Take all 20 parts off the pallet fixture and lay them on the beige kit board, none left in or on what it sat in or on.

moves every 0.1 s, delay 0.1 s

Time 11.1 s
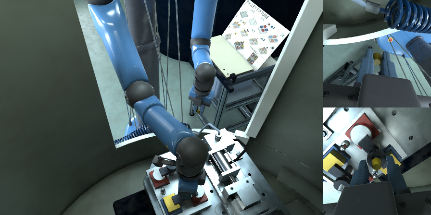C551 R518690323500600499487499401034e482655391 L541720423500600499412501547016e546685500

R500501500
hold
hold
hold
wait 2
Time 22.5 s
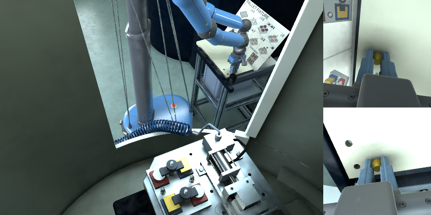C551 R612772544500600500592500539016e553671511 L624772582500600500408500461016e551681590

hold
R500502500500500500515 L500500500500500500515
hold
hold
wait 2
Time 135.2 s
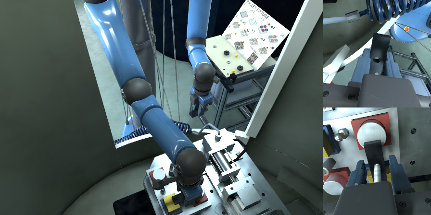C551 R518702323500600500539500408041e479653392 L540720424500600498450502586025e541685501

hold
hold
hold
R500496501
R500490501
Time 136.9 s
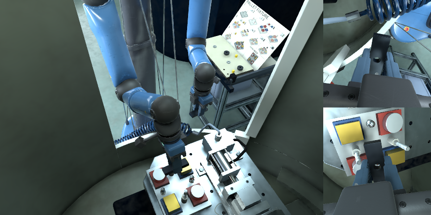C551 R509685342515595473539469413026e469672412 L540720424500600498450502586025e541685501

R478509547496498498500
R478515545499498500500
R478522544503498503500
R478528542506498504500
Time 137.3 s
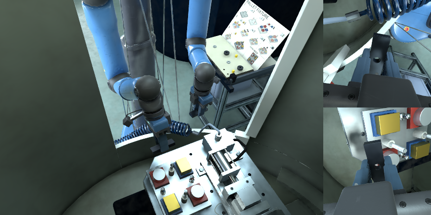C551 R499690363518593469541464416026e457682434 L540720424500600498450502586025e541685501

R479532540508498505500
R479534539509498506500
R479535539510497507500
R479535539511498507500
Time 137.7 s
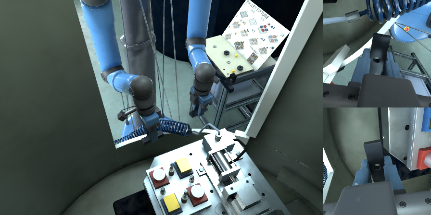C551 R488707383510598483547481414026e445685453 L540720424500600498450502586025e541685501

R481531536510499506500
R483527531509498505500
R488519523507498504500
R493511514504499503500
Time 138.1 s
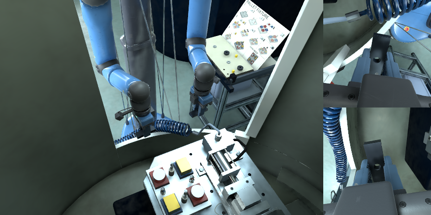C551 R482718396503600496550495413026e440684461 L540720424500600498450502586025e541685501

R496505507
hold
R500500500
hold
hold
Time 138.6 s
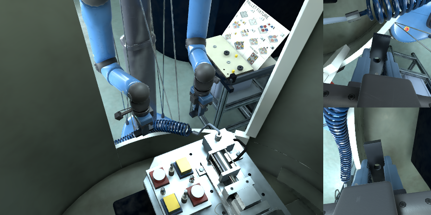C551 R480720398501600498550498414026e438684464 L540720424500600498450502586025e541685501

B500501502
B500502508
L500499501 B500505516
B499507524
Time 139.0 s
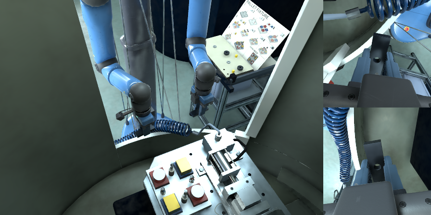C551 R483721398501600498553498415026e440684463 L543720425501600498448502585025e541685503

B499509531
B499511538
B499513545
B499514552
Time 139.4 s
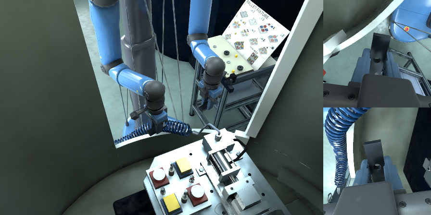C551 R496720401501600498561498420026e445684462 L553720434501600498440502580025e543685510

B499516557
B498518562
B498519567
B498520571
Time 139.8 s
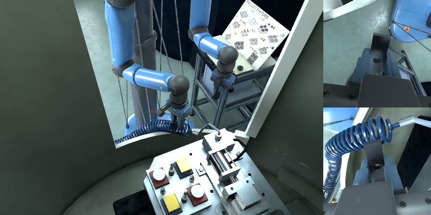C551 R520721409502600499574498433026e458684460 L569720452501600499426502567025e546685524

B498521574
B497522577
B497523579
B497523581
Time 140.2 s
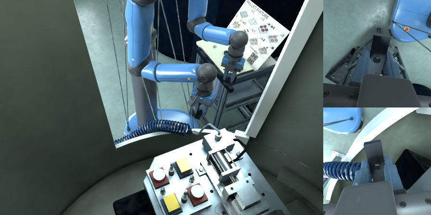C551 R546721426502600499588498452026e474684460 L585720479501600499412502548025e545685543

B497523582
B497523581
B498522579
B498522578
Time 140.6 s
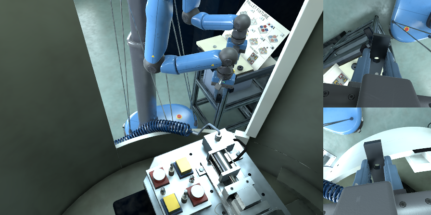C551 R570720451502600499597498476026e491684466 L594720511501600499403502525025e539685563

B497521576
B497521573
B498519569
B499518564
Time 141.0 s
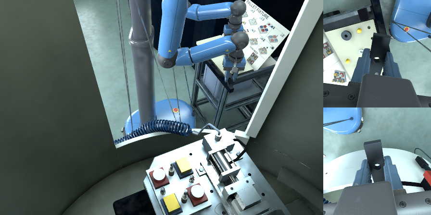C551 R586720478502600500600498499026e506684474 L594720542502600499400502501025e529685580

B498517559
B498516554
B499513548
B500511542
